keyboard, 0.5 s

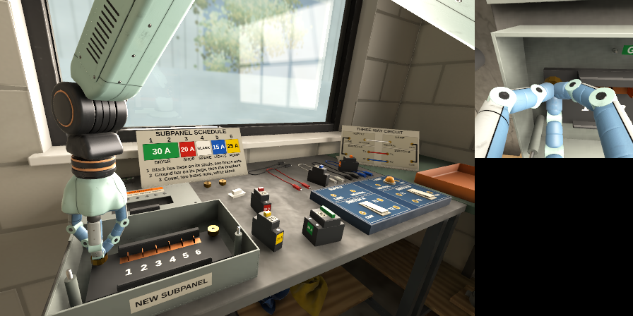R -237 288 325, -7 100 -3, 99 7 -8, 0, tips 0 -7 143, 6 3 143, -5 3 143. Base. Camera 330, 1 30 95, 100 -5 0

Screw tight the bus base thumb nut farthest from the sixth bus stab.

> r10 s1 i3 q49 j2 z10 thumb 0 -17 9 index 21 12 14 middle -21 12 15
